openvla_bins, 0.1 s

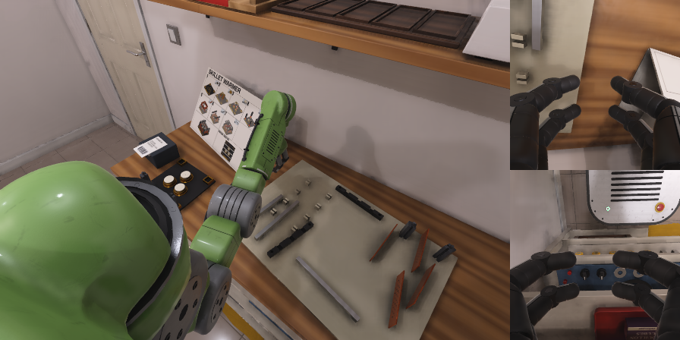R 237 644 533, 1 69 72, -78 -45 44, 34, tips 19 -25 130, 18 25 131, -18 25 131, -18 -25 130. L 51 -27 856, -5 56 82, -81 -51 30, 32, tips 18 24 147, 18 -24 146, -18 -24 146, -18 24 146. Base. Head 39 46. Camera 1598, 0 -70 -72

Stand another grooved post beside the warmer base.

128 128 128 128 128 128 68 128 128 128 128 128 128 128 128 128 128 128 128 148 129 126 131 129 127 64 128 128 128 128 128 128 128 128 128 128 128 128 128 128 128 128 128
